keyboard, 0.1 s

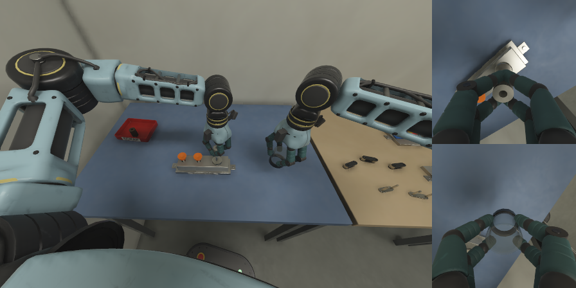R 197 365 260, 0 100 0, 38 0 -92, 27, tips 19 -22 130, 19 22 130, -19 21 130, -19 -20 130. L 4 407 313, 0 100 0, 73 -1 -69, 0, tips 20 2 130, 19 -4 130, -19 -5 129, -19 1 129. Base. Camera 522, 0 77 64, 100 0 0

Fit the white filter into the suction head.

R> x15 L> f2
